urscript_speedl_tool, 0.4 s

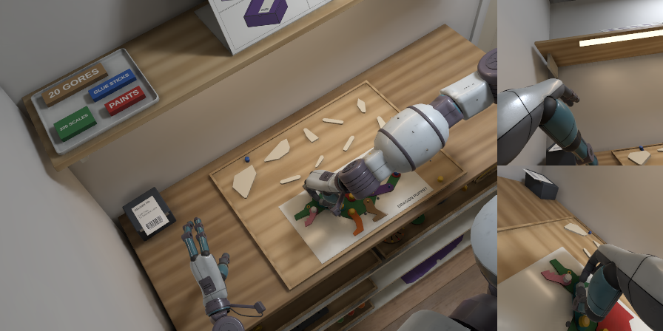R 9 1378 763, 0 100 1, -72 -1 69, 2, tips 24 41 133, 27 73 136, 9 54 86. L -298 1231 583, -9 40 91, 42 85 -33, 119, tips 22 14 152, 30 -130 154, 6 -130 154. Base. Camera 1402, -13 83 55, 99 16 0

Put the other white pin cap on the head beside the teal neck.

speedl(in_tool([0.000, 0.000, -0.002, 0.00, 0.00, 0.00]), a=5) # right
rq_move(241) # right
set_thumb([0.000, -0.012, 0.002]) # right
set_index([-0.002, 0.014, 0.003]) # right
set_middle([0.000, 0.000, 0.000]) # right
speedl(in_tool([0.000, 0.000, 0.000, 0.00, 0.00, 0.00]), a=5) # left
rq_move(0) # left
set_thumb([0.000, 0.000, 0.000]) # left
set_index([0.000, 0.000, 0.000]) # left
set_middle([0.000, 0.000, 0.000]) # left
set_base([0.000, 0.000, 0.000])
